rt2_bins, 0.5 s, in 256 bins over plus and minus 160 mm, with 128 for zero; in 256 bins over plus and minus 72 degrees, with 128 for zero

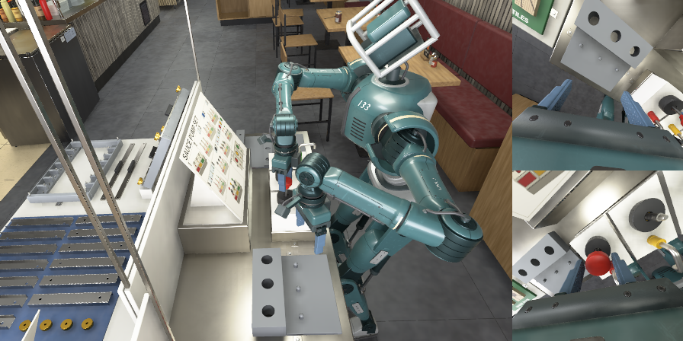R 368 161 221, 0 0 -100, -40 -92 0, 50. L 323 411 250, 0 0 -100, 35 -94 -1, 90. Base. Camera 418 992 913, 4 -79 -61, -100 0 -6

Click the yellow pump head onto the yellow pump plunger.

0 128 127 141 128 128 128 128 128 128 128 128 128 128 46 128 128 128
